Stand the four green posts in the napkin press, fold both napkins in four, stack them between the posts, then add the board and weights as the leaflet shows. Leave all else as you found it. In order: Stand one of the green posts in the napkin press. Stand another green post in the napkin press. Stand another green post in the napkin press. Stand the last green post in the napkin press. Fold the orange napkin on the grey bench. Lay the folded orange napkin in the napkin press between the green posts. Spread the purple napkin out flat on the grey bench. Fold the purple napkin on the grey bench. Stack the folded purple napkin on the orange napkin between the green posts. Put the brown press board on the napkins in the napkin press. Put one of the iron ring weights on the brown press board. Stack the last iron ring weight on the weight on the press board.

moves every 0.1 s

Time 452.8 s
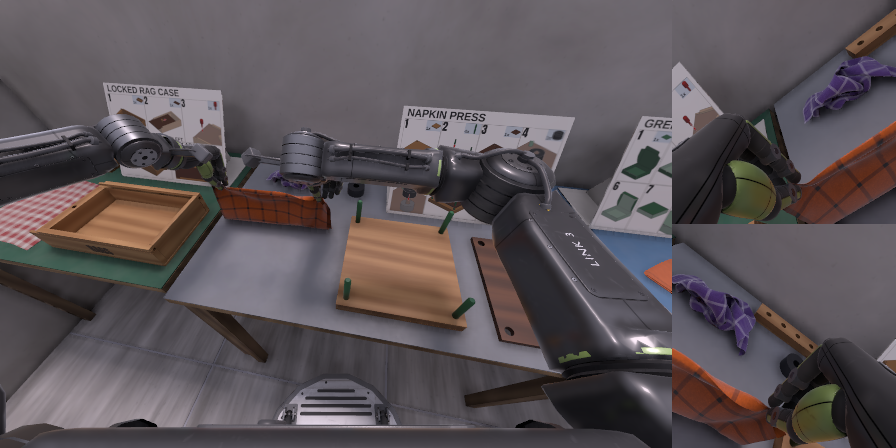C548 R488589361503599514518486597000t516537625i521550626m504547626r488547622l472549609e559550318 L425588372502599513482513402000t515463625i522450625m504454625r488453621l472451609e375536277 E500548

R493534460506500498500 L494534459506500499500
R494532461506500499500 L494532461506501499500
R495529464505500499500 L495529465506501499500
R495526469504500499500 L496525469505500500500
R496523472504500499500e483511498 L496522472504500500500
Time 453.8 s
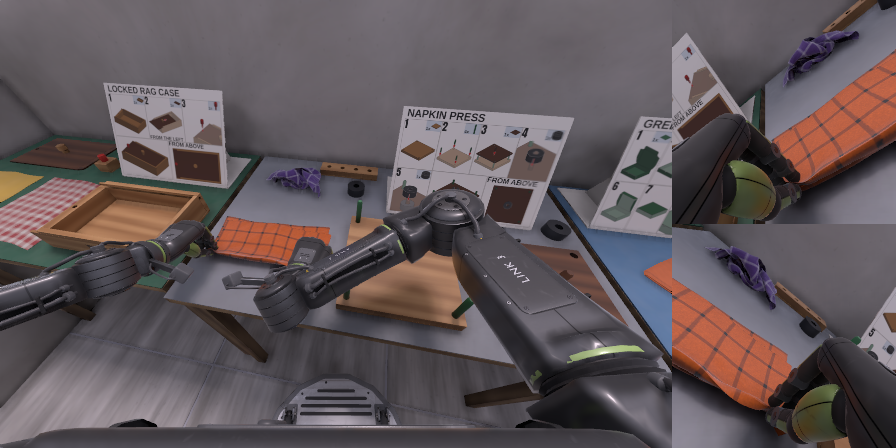C548 R482615328506595532517467593000t516537625i521550626m504547626r488547622l472549609e546566316 L419615340506595531483532407000t515463625i521450626m504453625r488453621l472451609e365552246 E500548

R500502494t499483499i500522500m500523501r499524500l499523501e494492501 L500502494t500517500i500479501m500476502r499475500l499476501
R500500495t499480500i500521500m500525501r500518499l501521499e494490501 L500501494t500520500i500478499m500475501r500479500l501479499
R500501494t500487500i500514498m500515499r501509499e493493500 L500502493m500484500r501488499
R499501493i500506499m500507499r501506499l502506499e493493500 L500501493t500505500i500494499r501495500l502494499
R500501493e493493500 L500501494
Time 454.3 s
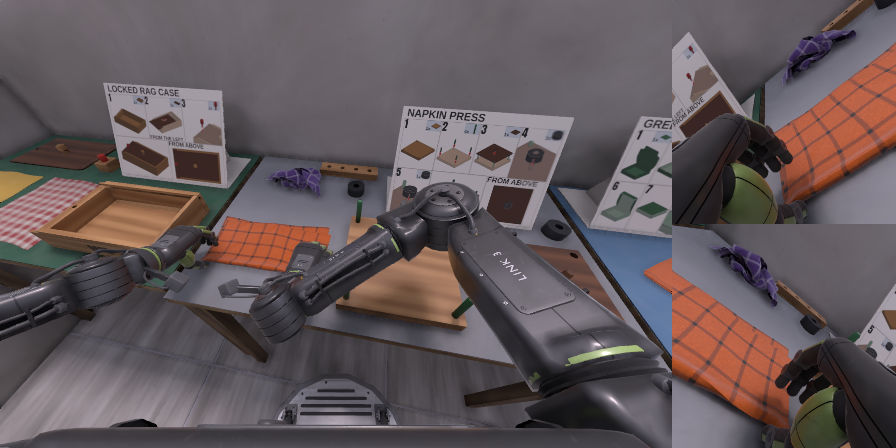C548 R482616324506595532517467593039t515520624i521574625m504574625r487571622l472576609e543563317 L418616336506595532483532407040t515481624i521426625m504426626r487426622l472424609e365553243 E500548

R500499494t500497500i500503500m500503500r500506500l501504500e493491500 L500499494t500503500i500497500m500497499r500496500l501496500
R499488492t500492500i500507500m500508500r500509500l500508500e491478501 L500489493t500508500i500492500m500492500r500492500l500493500
R499476491500499500500t500495500i500505500m500505500r500506500l500505500e492466502 L500476492t500504500i500496500m500496500r500496500l500496500
R500468493499496500500t500493500i500507500m500507500r500508500l500507500e502471502 L500469493499504501500t500507500i500493500m500493500r500493500l500495500e501501487
R502467497496492500500e515479503 L499468497497508502500t500505500l500495500e502501487
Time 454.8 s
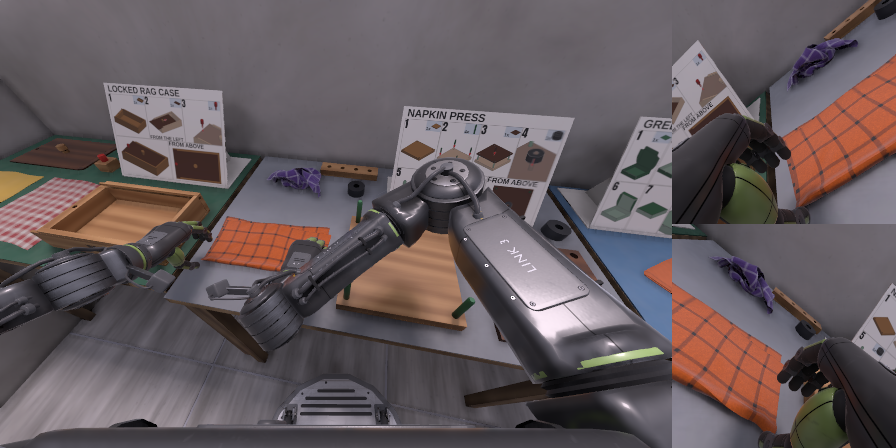C548 R481609321506595532516467593051t515514624i521580625m504580625r487581622l472583610e540552317 L418609333506595531482532407051t515486625i521420625m504420626r487420622l473418610e365553236 E500548

R505472504494486499500t500496500e529480503 L499473504495514503500e500500499
R507478510492482499500e539476502 L500477511493519504500
R508482513491479499500e547477500 L500483514491522504500
R507481514491477499500e550480497 L500481515492524504500
R507482512491477499500e546486494 L501482513492523504500
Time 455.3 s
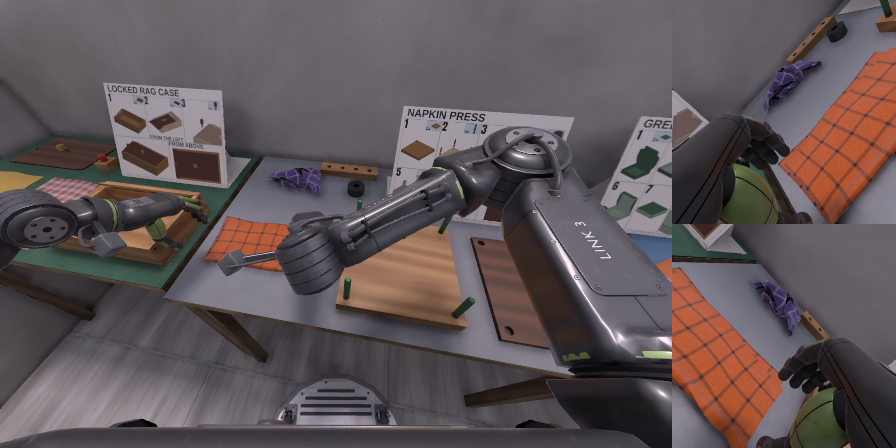C548 R484595325499598518482482597059t515509624i521584625m504584625r487585622l473587610e561541317 L416595337507598516449518416060t515491625i521416625m504416625r487415622l472413610e365551243 E500548

R506484510492480500500e540491493 L501483511493521504500
R505488508494485500500e528495494 L501487508495515503500
R503492505496490500500e517497496 L501492505497510502500
Re507497498
R501500500500499500500
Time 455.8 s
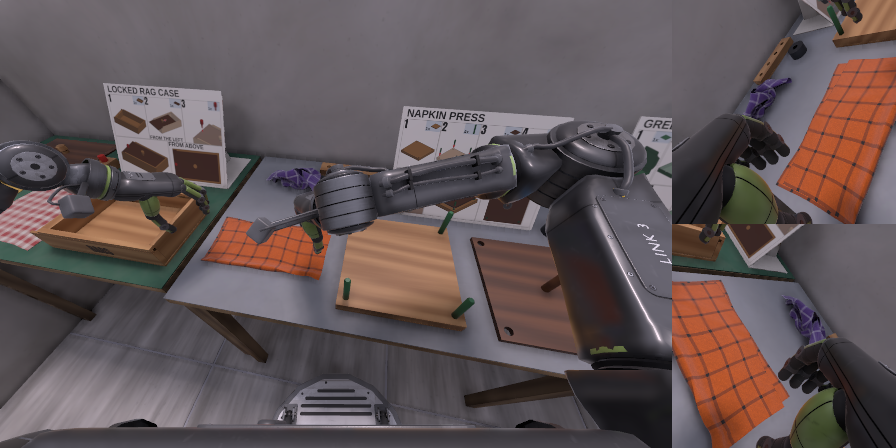C548 R485589328496600508459491591059t515509624i521584625m504584625r487585622l473587610e574538314 L416589341506600506429508430060t515491625i521416625m504416625r487415622l472413610e366548254 E500548

L501500498500500500500
L501500499
hold
hold
hold
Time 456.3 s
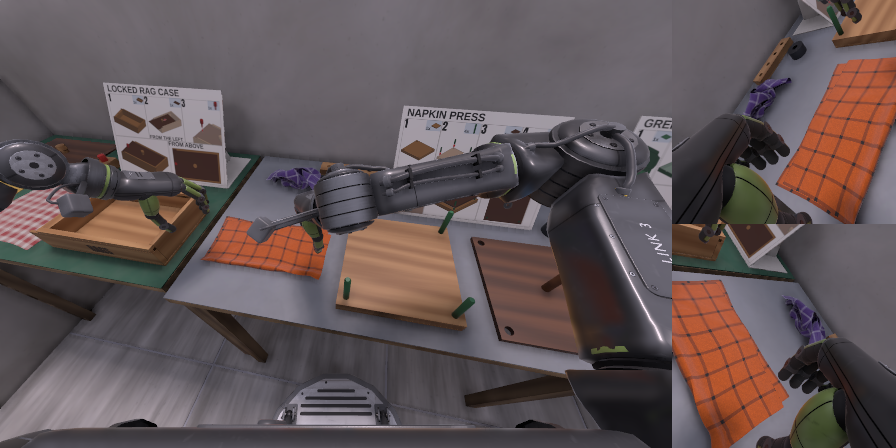C548 R485589329497600508459491591059t515509624i521584625m504584625r487585622l473587610e574538314 L416588341506600506429508430060t515491625i521416625m504416625r487415622l472413610e366548254 E500548

R497500507500496500500t500503500i500499500m500499500r500498500l500498500 L505500490500505501500t500497500i500501500m500501500r500502500l500502500
R492500518499491499500t501508500i500496500m500498500 L511501480499511501500t500492500i500504500m500502500
R486501534499484499500t500504500i500498500m500499500 L521504470499518502500t500497500i500501500m500501500
R480501546498478499500t500499500 L530508466499524503500t500501500i500501500
R476503551498475498500i500501500 L538518478499528503500t500503500
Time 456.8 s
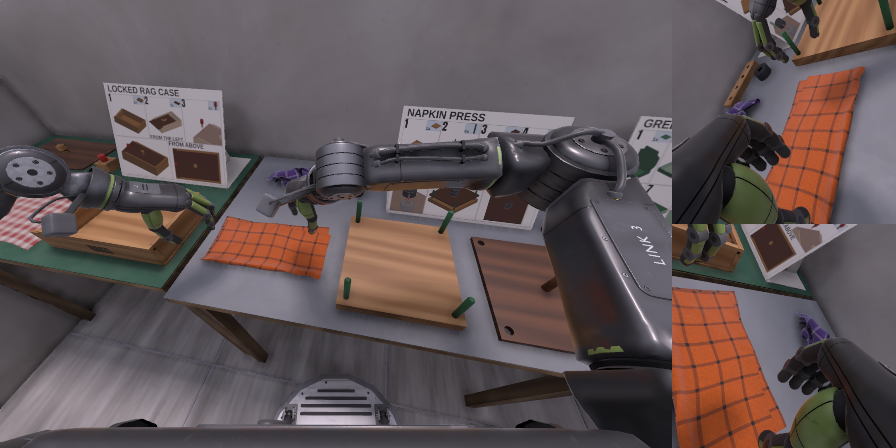C548 R479589342498600505440495580053t515514624i521581625m504583625r487583622l473585610e573541315 L424590330504600504414505450054t515487625i521418625m504417625r487417622l472415610e366548252 E500548

R473506548499474498500e474508506 L544528494498530503500
R469515539499474499500t500499500e465514507 L547535505498529504500e516494554
R466525528499474499500 L546537508498527503500
R463534515499475499500 L536535507499521502500
R463539506499476499500 L525533503500514501500
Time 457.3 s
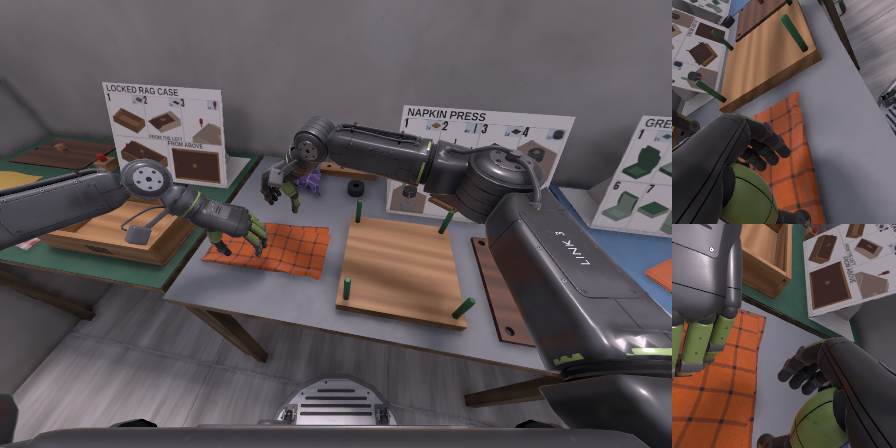C548 R462599360500600500410500543056t515511624i521582625m504583625r487583622l473585610e553551318 L446607330499600499400499497056t515488625i521418625m504417625r487417622l472415610e374548277 E500548

R469539500499481499500 L512530501501507501500
R479536498500488499500 L504527499
R490532499501494500500 L501516499
R498528499 L502506499
R502517499
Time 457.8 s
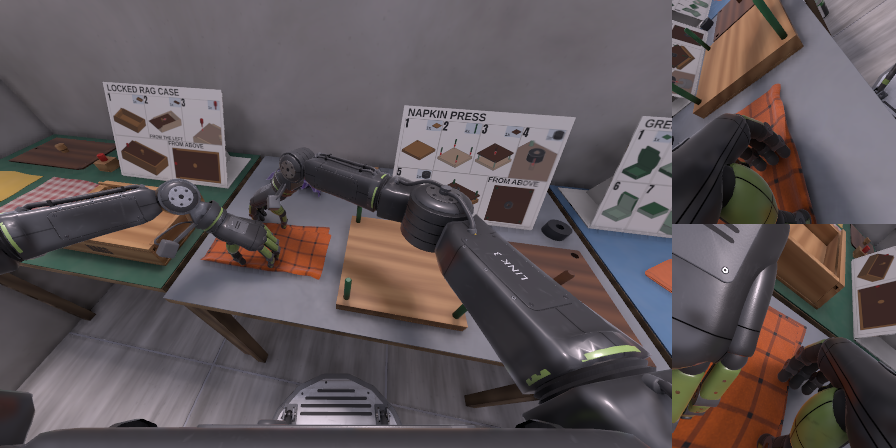C548 R452617361501600500403501524056t515511624i521582625m504583625r487583622l473585610e539564315 L450618331499600500400499504056t515488625i521418625m504417625r487417622l472415610e377551282 E500548

hold
R501500499500500500500 L500500499
hold
R500500499
hold
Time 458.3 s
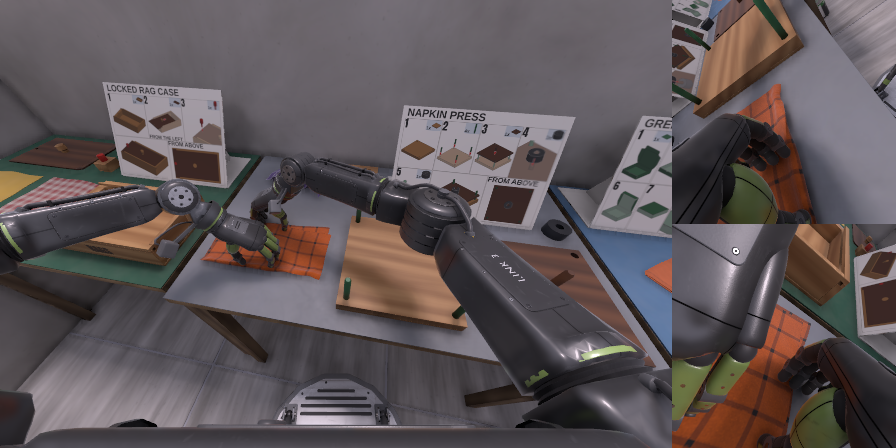C548 R452618361501600500403501524056t515511624i521582625m504583625r487583622l473585610e538564315 L449618331499600500400499504056t515488625i521418625m504417625r487417622l472415610e377551282 E500548

hold
R501502499 L501502499
R501504499 L501503499
R501505499 L501504499
R502505499 L501504499
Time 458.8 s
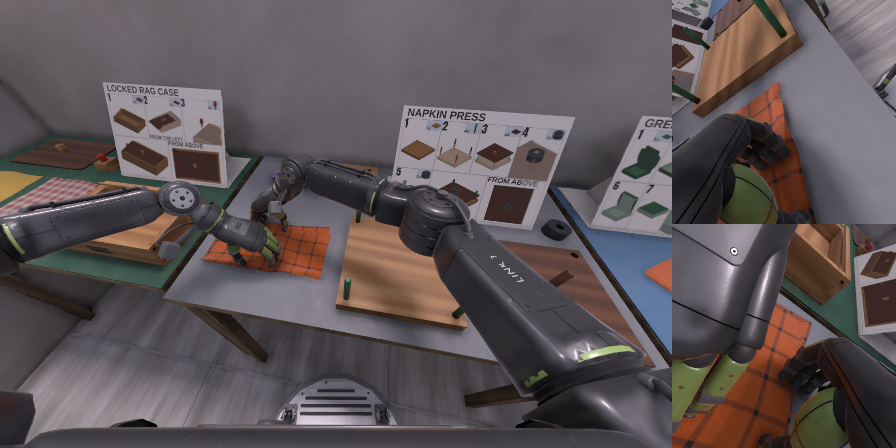C548 R452619361501600500403501524055t515511624i521582625m504582625r487583622l473585610e538565315 L449619331499600500400499503056t515488625i521418625m504417625r487417622l472415610e377552282 E500548

R502505499 L501505499
R502505499 L501505500
Rm501500501
Li500499500
hold
Ri500501500
Lm500500501
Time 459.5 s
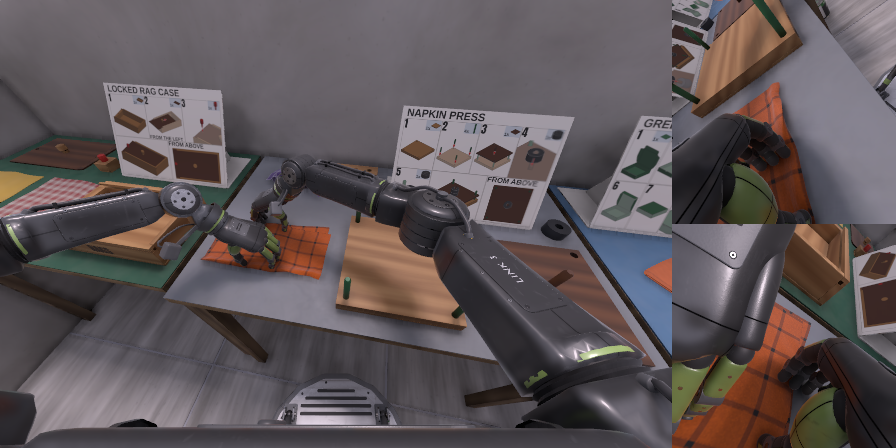C548 R452619361500600500403500524055t515511624i521582625m504582625r487583622l473585610e538565316 L450620331499600500400499504055t515489625i521419625m504418625r487417622l472415610e377552283 E500548

R502505498500500500500 L500504499500500500500
L500504499500500499500i499498501
Li499498500
Lm501499500
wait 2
Rt500505500i500495500m500495500r500495500l500496500 Lt500495500i501505500m500505500r500505500l500504500
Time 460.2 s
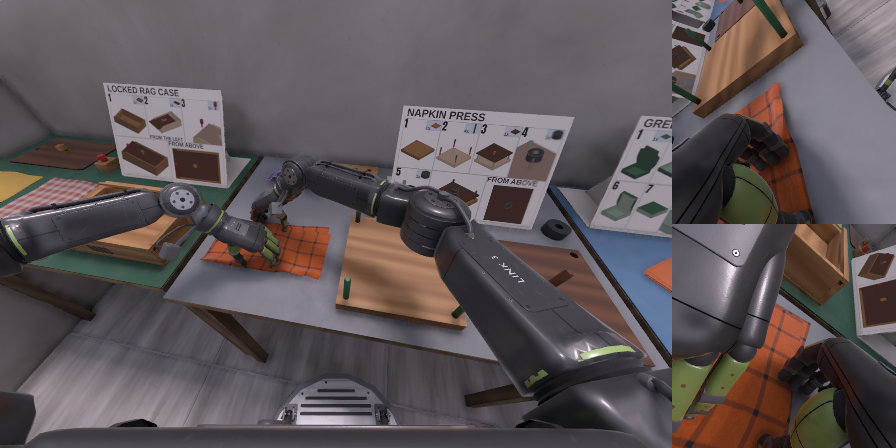C548 R452619361500600501403499524056t515511624i521582625m504582625r487583622l473585610e539566316 L450620331500600500400500503056t515489624i520417625m505418625r487417622l472415610e377553282 E500548

hold
Ri500495500r500495500 Li500505500r500505500
Rt500505500i500495500m500495500r500495500l500497500 Lt500495500i500505500m500505500r500505500l500503500
Ri500495500m500495500r500495500l500497500 L500505499i500505500m500505500r500505500l500503500
Rt500499500i500495500r500495500l500497500 Li500505500m500505500r500505500l500503500
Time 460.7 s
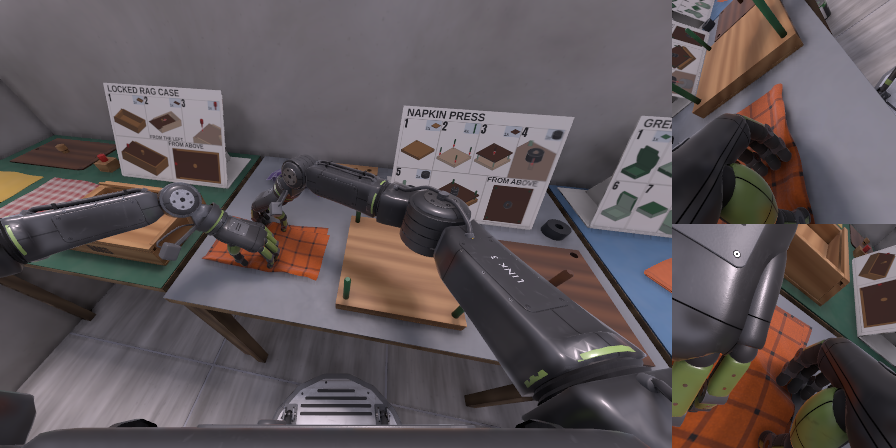C548 R452619361500600500403500524046t515515624i521576625m504575625r487575622l473579610e539565316 L449620331500600500400500503047t515486625i521424625m504425625r487425622l472421610e377553282 E500548

Rt500499500i500495500m500496500r500495500l500497500 L500504499t500495500i500505500m500505500r500506500l500503500
Ri500495500m500496500r500495500l500497500 Lt500495500i500505500m500505500r500506500l500503500
Ri500495500m500496500r500495500l500497500 Lt500495500i500505500m500505500r500506500l500503500
Ri500495500m500496500r500495500l500496500 Lt500494500i500505500m500505500r500506500l500504500
Ri500495500m500496500r500495500l500496500 Lt500494500i500505500m500505500r500506500l500504500
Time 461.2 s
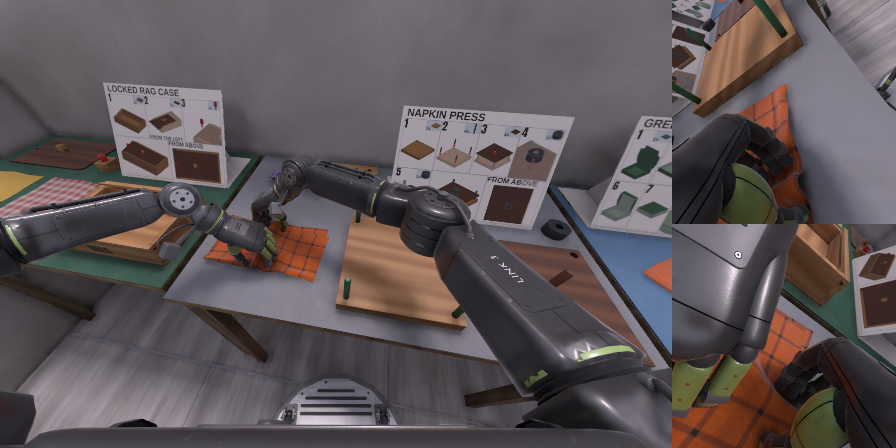C548 R452619361500600500403500524041t515514624i521570625m504569625r487568622l472574610e539565316 L449620331500600500400500503037t515483625i521430625m504432625r487434622l472426610e377553282 E500548

Ri500495500m500496501r500495500l500496500 Lt500494500i500505500m500505500r500506500l500504500
Ri500495500m500496501r500495500l500496500 Lt500493500i500505500m500505500r500506500l500504500
Ri500495500m500496500r500495500l500495500 L500505499t500493500i500505500m500505500r500506500l500505500
Ri500495500m500495500r500495500l500495500 Lt501493500i500505500m500505500r500506500l500505500
Ri500495500m500495500r500495500l500494500 Lt501492500i500506500m500505500r500506500l500506500
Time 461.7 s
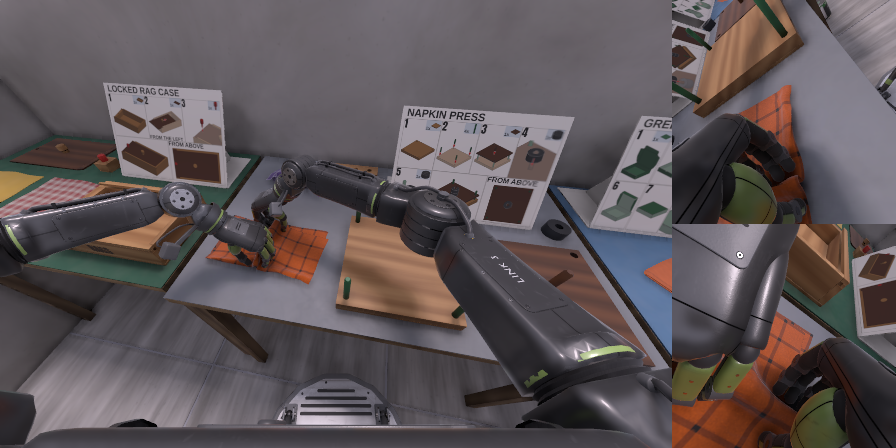C548 R452619361500600500403499524035t515514624i521564626m504563625r487560622l472567610e539566316 L449619332500600500400500503024t514477625i521436626m504439625r487443622l472433610e377553282 E500548

R503506500i500494500m500496500r500494500l500494500 L500504498t501492500i500506500m500505500r500506500l500506500
Ri500494500m500495500r500494500l500494500 Lt500492500i500506500m500505500r500506500l500506500
Ri500494500m500496500r500494500l500494500 Lt500492500i500507500m500505500r500506499l501506500
R503505499i500494500m500496500r500494500l500494500 L500505498t500492499i500507499m500506499l501506500
Ri500494500m500496500r500494500l500494500 Lt500492499i501508499m500506499l500506500
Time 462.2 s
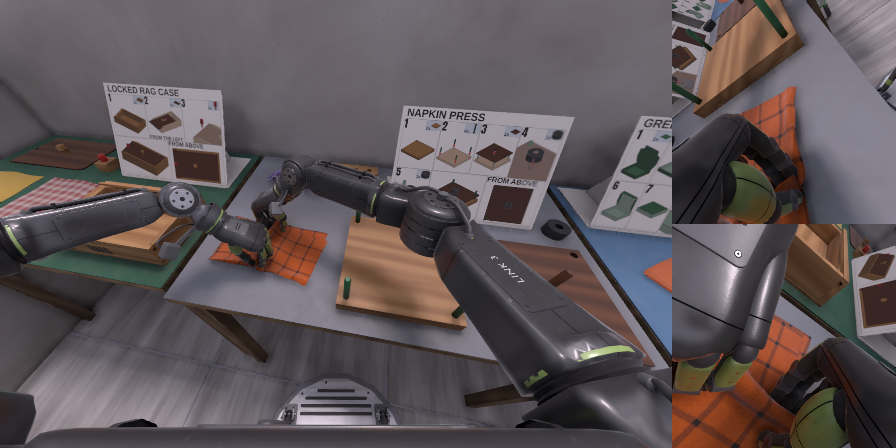C548 R452619361499600500403499524027t516514624i521556626m504556625r487551622l472558610e539566316 L450619332501600500400501503006t514467625i520445626m504447625r487452622l472442610e377553282 E500548

Ri500494499m500496500l501494500 Lt501492499i501507499m500505500l500506500
Ri500493499m500496500l501494499 Li500506499m500504500r500501500l500506499
Ri500494499m500496500l501494499 Lt501496499i499502499m500501500l500506499
Rm500496500 Lt501490497i499505498m500503498
Rm500496500 L500504499t502485496i499508497m500504498
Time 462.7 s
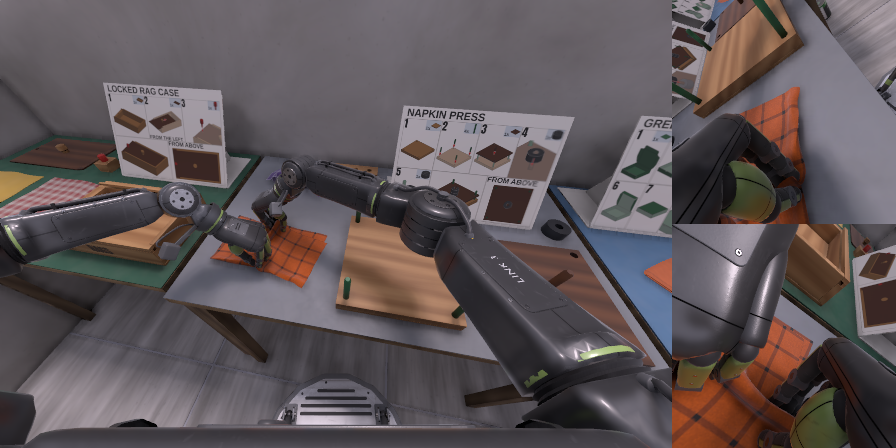C548 R452619361500600500403500524019t516515624i521548625m504550625r487547622l473550609e539566316 L449619331500600500400500504001t514465625i521449626m504450626r487453622l472450609e377553282 E500548

R502505499t500511500m500501500 Lt502484495i499509497m500505498
Rt500516499i500498500m499500500 Lt502484495
Rt500521497i499496498m500499499 L501505499
Rt501518497m500496499
R501505500t501512498 Li500508497
